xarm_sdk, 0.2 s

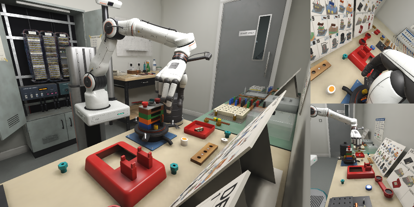R 680 106 158, 0 -1 -100, 34 -94 1, 58, tips 24 19 174, 24 123 177, 7 73 147, -14 57 94, -30 55 84. Base. Camera 1123 -361 361, -74 61 -29, 63 77 1
arm.set_servo_cartesian([680.4, 106.0, 158.1, 179.4, 0.5, 20.0])
arm.set_gripper_position(364)
arm.move_thumb(24.4, 18.6, 173.7)
arm.move_index(24.4, 123.0, 177.2)
arm.move_middle(6.9, 73.4, 146.6)
arm.move_ring(-13.7, 57.5, 94.1)
arm.move_little(-30.0, 55.4, 84.4)
base.move(0.0, 0.0, 0.0)

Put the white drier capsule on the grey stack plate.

arm.set_servo_cartesian([680.5, 105.7, 158.0, 179.4, 0.5, 19.9])
arm.set_gripper_position(830)
arm.move_thumb(22.3, -14.0, 176.1)
arm.move_index(31.9, 146.1, 178.1)
arm.move_middle(7.9, 142.2, 178.4)
arm.move_ring(-13.7, 57.6, 94.2)
arm.move_little(-29.7, 55.4, 84.2)
